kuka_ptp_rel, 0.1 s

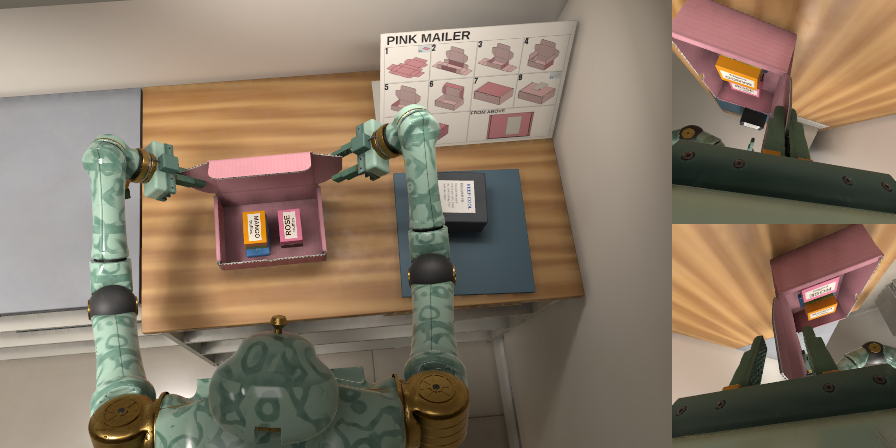R joints 58 10 -9 68 116 -137 -9, 582 -131 1014, -3 72 -70, -99 5 9, 44. L joints 55 17 -12 69 117 -131 -15, 579 169 993, 0 -71 -70, 99 8 -8, 2. Torso joints 341. Base. Camera 31 -75 2306, 31 -3 -95, -8 -100 1

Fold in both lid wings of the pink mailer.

R: PTP_REL {A1 -0.43, A2 -0.74, A3 0.10, A4 -0.32, A5 -1.49, A6 0.87, A7 -1.11}
L: GRIP(0.3)
